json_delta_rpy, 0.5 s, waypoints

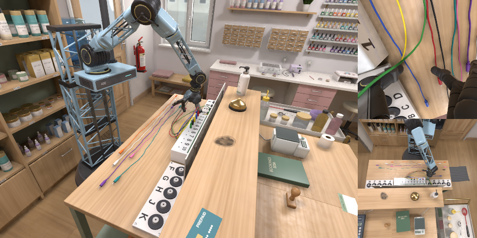R 608 282 30, -14 2 -99, -98 12 14, 69, tips 0 -47 173, 30 125 157, 0 45 176, -30 124 157. Camera 1168 -727 682, -46 72 -52, 83 56 4

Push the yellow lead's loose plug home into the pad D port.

{"arm": {"position": {"x": -21.3, "y": 3.0, "z": -1.3}, "rotation": {"roll": 0.0, "pitch": 0.3, "yaw": -0.1}, "thumb": {"thumb_x": 0.0, "thumb_y": 0.2, "thumb_z": 0.3}, "index": {"index_x": 0.0, "index_y": 0.0, "index_z": 0.2}, "middle": {"middle_x": 0.0, "middle_y": -0.1, "middle_z": 0.1}, "ring": {"ring_x": 0.0, "ring_y": 0.2, "ring_z": -0.2}}}
